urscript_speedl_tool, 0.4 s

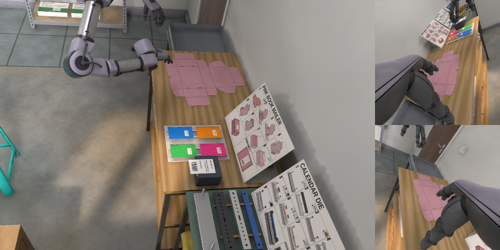R -16 995 1288, 8 99 12, 53 -14 84, 96, tips 15 -12 123, 26 105 124, 5 106 125, -16 106 122, -40 102 103. L -74 995 1705, 11 99 -10, -74 14 66, 96, tips 15 12 123, 26 -105 124, 5 -106 125, -16 -106 122, -40 -102 103. Base. Camera 2039, 10 73 67, 99 -14 0

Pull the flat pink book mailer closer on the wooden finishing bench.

speedl(in_tool([-0.001, -0.005, 0.025, 0.00, 0.00, 0.00]), a=5) # right
rq_move(0) # right
set_thumb([0.000, 0.000, 0.000]) # right
set_index([0.000, 0.000, 0.000]) # right
set_middle([0.000, 0.000, 0.000]) # right
set_ring([0.000, 0.000, 0.000]) # right
set_little([0.000, 0.000, 0.000]) # right
speedl(in_tool([0.000, 0.001, 0.025, 0.00, 0.00, 0.00]), a=5) # left
rq_move(0) # left
set_thumb([0.000, 0.000, 0.000]) # left
set_index([0.000, 0.000, 0.000]) # left
set_middle([0.000, 0.000, 0.000]) # left
set_ring([0.000, 0.000, 0.000]) # left
set_little([0.000, 0.000, 0.000]) # left
set_base([0.000, 0.000, 0.000])
